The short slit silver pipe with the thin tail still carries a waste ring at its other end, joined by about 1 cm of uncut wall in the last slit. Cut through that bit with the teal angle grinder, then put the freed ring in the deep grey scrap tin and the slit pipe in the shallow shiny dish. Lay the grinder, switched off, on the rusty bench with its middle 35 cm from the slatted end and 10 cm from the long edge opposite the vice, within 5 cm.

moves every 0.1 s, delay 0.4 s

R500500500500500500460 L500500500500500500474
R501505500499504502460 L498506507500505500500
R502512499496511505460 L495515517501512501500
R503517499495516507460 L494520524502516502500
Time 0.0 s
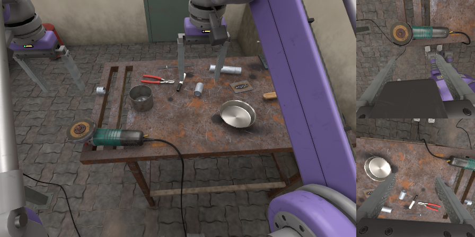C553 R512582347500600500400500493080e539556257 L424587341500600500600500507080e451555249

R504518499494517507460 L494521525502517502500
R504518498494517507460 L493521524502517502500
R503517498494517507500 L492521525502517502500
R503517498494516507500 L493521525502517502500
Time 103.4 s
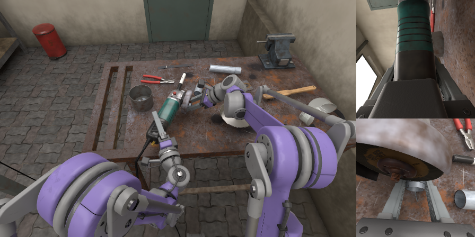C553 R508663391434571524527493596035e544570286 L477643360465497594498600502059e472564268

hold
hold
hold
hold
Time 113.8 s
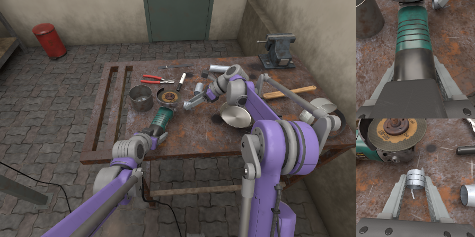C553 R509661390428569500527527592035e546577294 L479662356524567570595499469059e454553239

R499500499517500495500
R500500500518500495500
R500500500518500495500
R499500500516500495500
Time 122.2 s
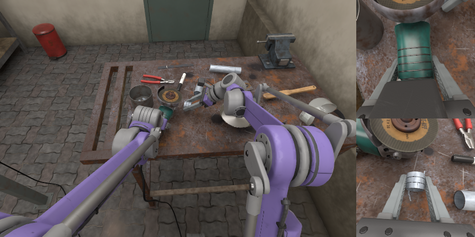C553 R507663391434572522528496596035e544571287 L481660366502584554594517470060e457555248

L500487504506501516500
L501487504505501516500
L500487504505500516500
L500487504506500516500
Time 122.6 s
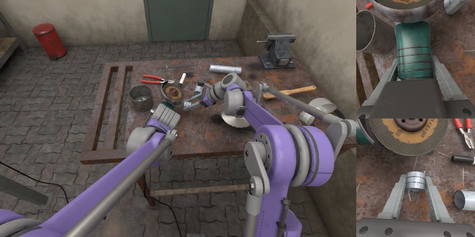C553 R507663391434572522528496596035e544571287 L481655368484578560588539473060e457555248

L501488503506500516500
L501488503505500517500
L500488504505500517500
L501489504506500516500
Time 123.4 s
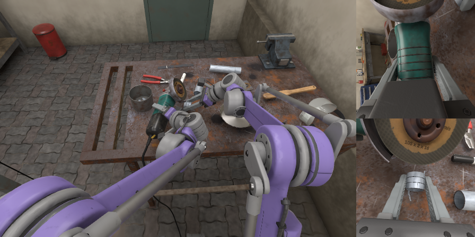C553 R507663391434572522528497596035e544571287 L480647372450552569557580481060e465558257

L502491504505499516500
L502491503506499517500
L502491503506500517500
L502492503505500516500
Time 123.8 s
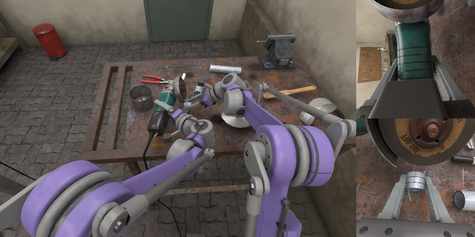C553 R507663391434572522528497596035e544571287 L481643374438531572533594488060e472563265

L502493503505500515500
L502495502503500509500
L500496500501500503500
L500497500501500500500
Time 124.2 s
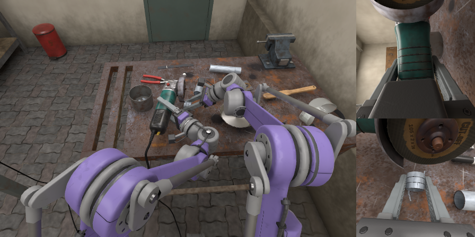C554 R513666391434572522527497596035e550574287 L487644375433511573511599495060e483571271

L500497500
L500497500
hold
hold
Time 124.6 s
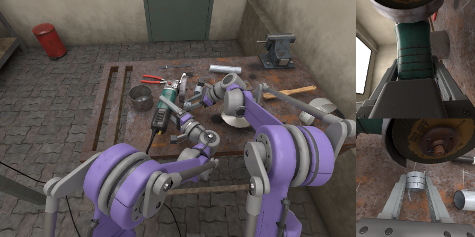C554 R513666391434572522527497596035e550574287 L487643376432502573499600497060e486574275

hold
L500497500502500500500
hold
hold
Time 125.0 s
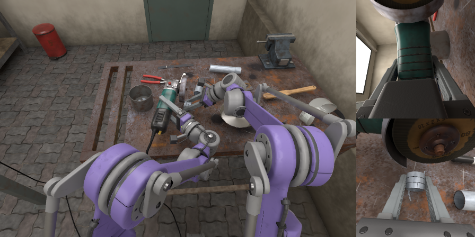C553 R507663391434572522528496596035e544571287 L482640376432502574500600498060e480571275

hold
hold
hold
hold
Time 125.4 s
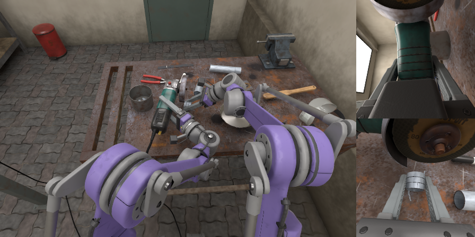C553 R507663391434572522528497596035e544571287 L482640376432501573500600499060e480572275

hold
hold
hold
hold
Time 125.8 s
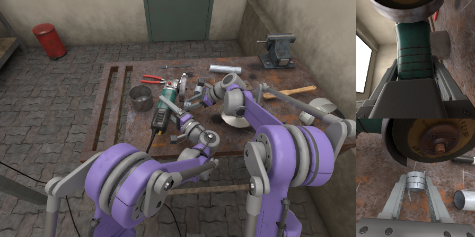C553 R507663391434572522528496596035e544571287 L482640376432501573499600499060e480572275

hold
hold
hold
hold
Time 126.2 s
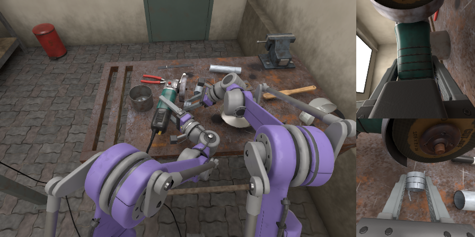C553 R507663391434572522528496596035e544571287 L482640376432501573499600499060e480572275

hold
hold
hold
hold
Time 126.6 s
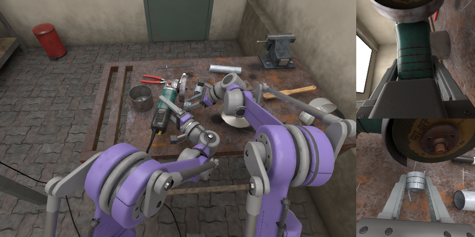C553 R507663391434572522528496596035e544571287 L482640376432501573499600499060e480572275

hold
hold
hold
hold
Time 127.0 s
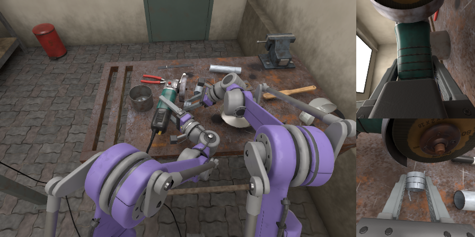C553 R507663391434572522528496596035e544571287 L482640376432501573499600499060e480572275

hold
hold
hold
hold
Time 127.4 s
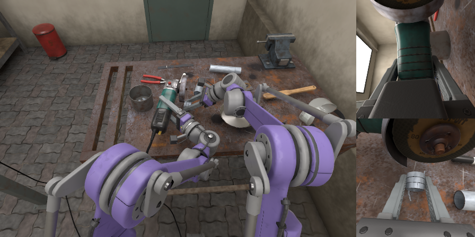C553 R507663391434572522528496596035e544571287 L482640376432501573499600499060e480572275

hold
hold
hold
hold
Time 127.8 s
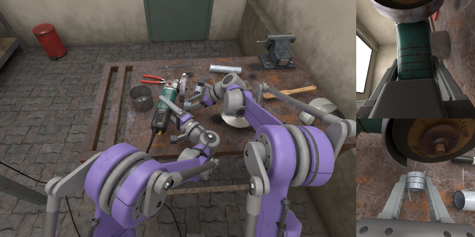C553 R507663391434572522528496596035e544571287 L482640376432501573499600499060e480572275

L501498499
L503500498501501500500
L506502496501502501500
L508503496501502502500
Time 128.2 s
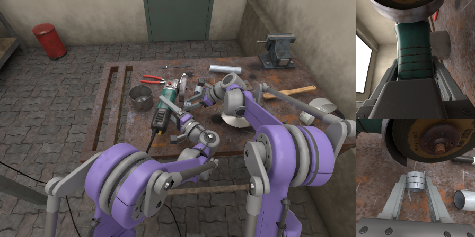C553 R507663391434572522528496596035e544571287 L482640376432501573499600499060e480572275

L508503496
L505503497
L502501499501500500500
L500500500
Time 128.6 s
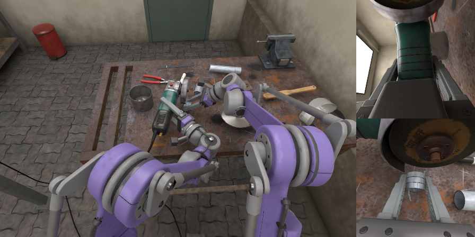C553 R507663391434572522528496596035e544571287 L483641374434500575498600499060e481572276

L499500500
hold
L500498500
L501497500501501500500
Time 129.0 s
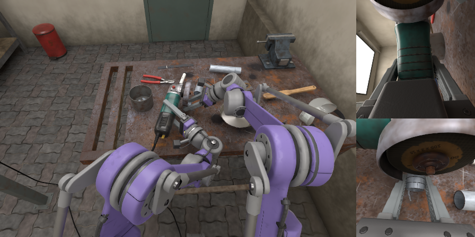C553 R507663391434572522528496596035e544571287 L485643374434499575497600499060e483574277

hold
hold
hold
hold
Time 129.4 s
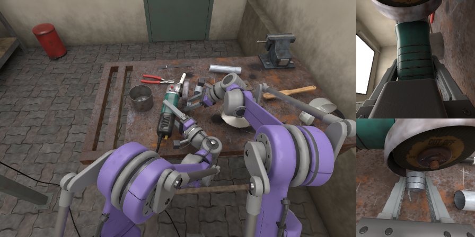C553 R507663391433571522528497596035e544571287 L485644374434499575497600499060e483574277

hold
hold
hold
L499493500
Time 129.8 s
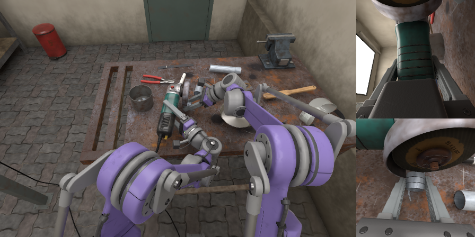C553 R507663391433571522528497596035e544571287 L485644374434499575497600499060e483574277

L498490500
L498490500
L499493500
L499495500
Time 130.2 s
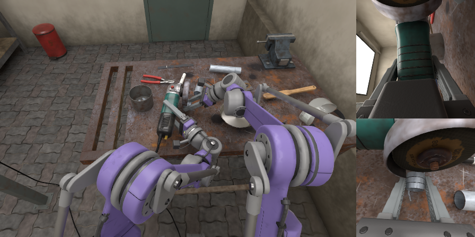C553 R507663391433571522528497596035e544571287 L485644374434499575497600499060e483574277

hold
L500497500
hold
hold
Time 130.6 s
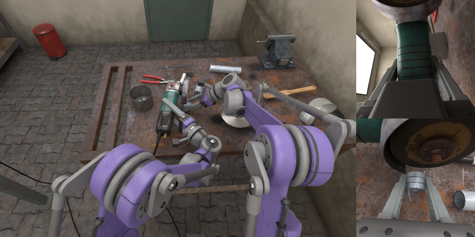C553 R507663391433571522528497596035e544571287 L484641374434499575497600499060e482572275

hold
hold
hold
hold
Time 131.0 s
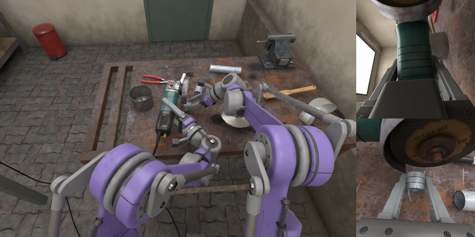C553 R507663391433571522528497596035e544571287 L484641374434499575497600499060e482572275

hold
hold
hold
hold
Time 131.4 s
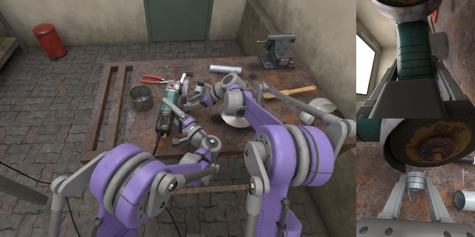C553 R507663391433571522528497596035e544571287 L484641374434499575497600499060e482572275

hold
hold
hold
hold
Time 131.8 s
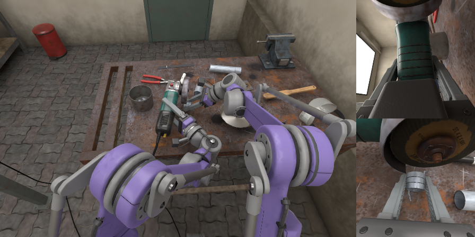C553 R507663391433571522528497596035e544571287 L484641374434499575497600499060e482572275

hold
hold
hold
hold
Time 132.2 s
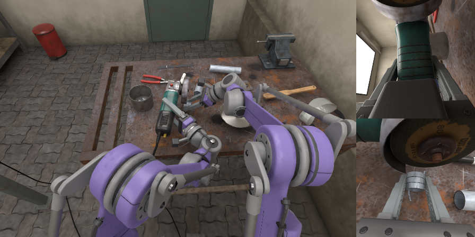C553 R507663391433571522528497596035e544571287 L484641374434499575497600499060e482572275

hold
hold
hold
hold
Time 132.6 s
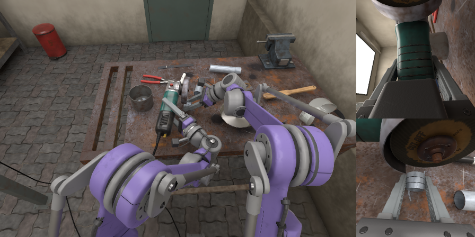C553 R507663391433571522528497596035e544571287 L484641374434499575497600499060e482572275

hold
hold
hold
hold
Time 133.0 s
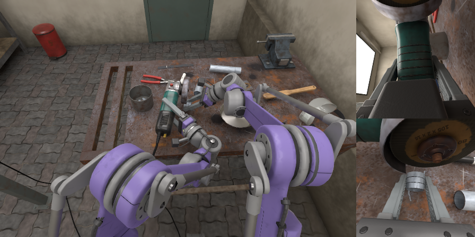C553 R507663391433571522528497596035e544571287 L484641374434499575497600499060e482572275

hold
hold
hold
hold
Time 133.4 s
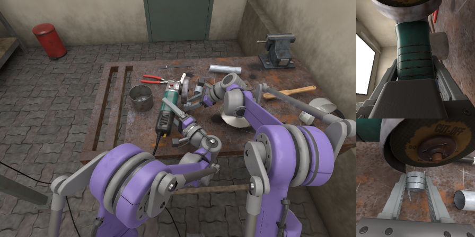C553 R507663391433571522528497596035e544571287 L484641374434499575497600499060e482572275

hold
hold
hold
hold
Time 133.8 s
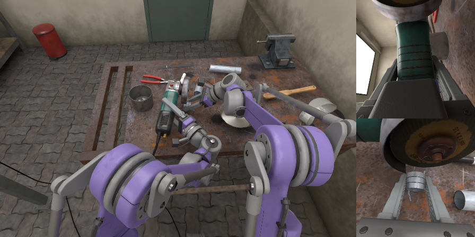C553 R507663391433571522528497596035e544571287 L484641374434499575497600499060e482572275

hold
hold
L501499500501502499500
L501501500501504499500
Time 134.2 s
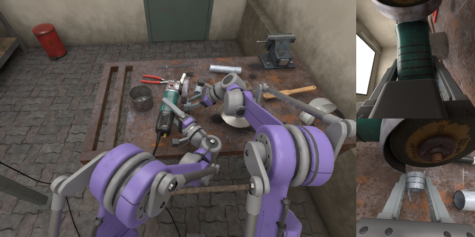C553 R507663391433571522528497596035e544571287 L484641374434499575497600499060e482572275

L501502500501504500500
L501502499501504500500
L501501500
L500500500501501499500
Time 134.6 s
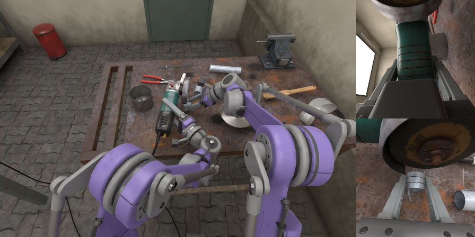C553 R507663391433571522528497596035e544571287 L485641374436499577497600499060e482572275

L500500500501501499500
L500500500501502499500
L500499500501503499500
L500498500501503500500
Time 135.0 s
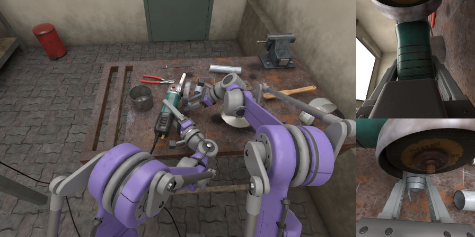C553 R507663391433571522528497596035e544571287 L485643374440499580497600499060e481572276

L500498499501503500500
L500498499501503500500
L500497500501503500500
L500497501501503500500
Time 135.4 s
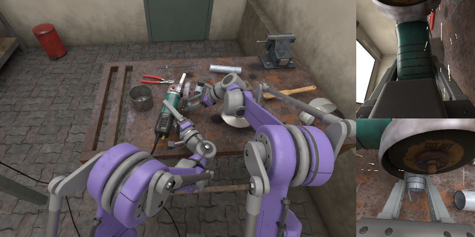C553 R507663391433571521527497596035e544571287 L485644374443499582498600499061e481572276

L501498500501503499500
L501497500501503499500
L500493500
L499489500
